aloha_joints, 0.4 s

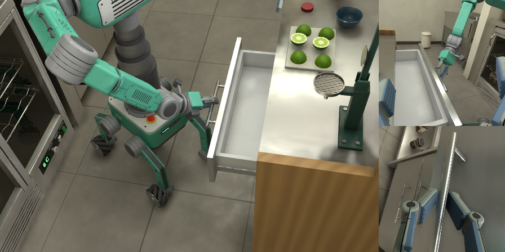R joints 107 19 32 106 84 -21 -51, 476 -31 770, 14 82 -56, 60 38 71, 13. L joints 143 64 11 118 36 -49 66, 431 255 999, 20 -98 -7, -92 -21 33, 116. Torso joints 235. Base. Camera 1201 -716 1898, -49 39 -78, 70 71 -9
[2.501, 1.109, 0.195, 2.067, 0.630, -0.851, 1.145, 1.00, 1.867, 0.337, 0.553, 1.851, 1.465, -0.360, -0.885, 0.11, 0.235, 0.000, 0.000, 0.000]

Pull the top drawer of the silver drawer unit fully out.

[2.499, 1.108, 0.197, 2.065, 0.631, -0.852, 1.145, 1.00, 1.837, 0.075, 0.478, 1.470, 1.255, -0.503, -0.428, 0.00, 0.235, 0.000, 0.000, 0.000]
